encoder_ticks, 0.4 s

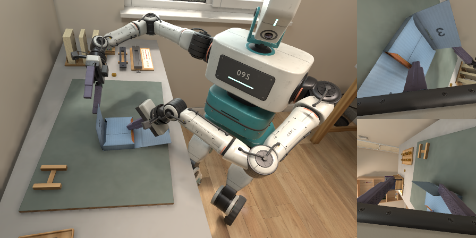R joints 108 99 -112 102 -38 45 23, 488 -394 955, 65 62 -45, -32 -31 -89, 128. L joints 67 -6 -80 84 61 -55 97, 402 -285 854, 12 -70 -71, 11 -70 71, 0. Torso joints 286. Base. Camera 834 210 1504, -62 -40 -67, -62 78 11
3274,3178,770,3205,1617,2559,2306,128,2814,1981,1140,3009,2740,1425,3148,0,286,0,0,2048

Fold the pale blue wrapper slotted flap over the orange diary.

3312,3224,671,3227,1718,2625,2129,128,2815,1981,1140,3007,2743,1422,3147,0,285,0,0,2048
